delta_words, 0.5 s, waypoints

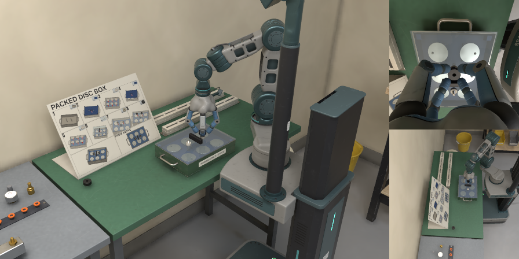R 36 917 1551, 0 100 -1, -2 -1 -100, 30, tips 0 -25 157, 25 0 158, 0 25 157, -25 0 157. Base. Camera 1022, 0 51 86, 100 0 0

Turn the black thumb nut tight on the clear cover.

R right 1 up 5 ccw 48 open 4t500499500i502500500m500501500r498500500 B500500500
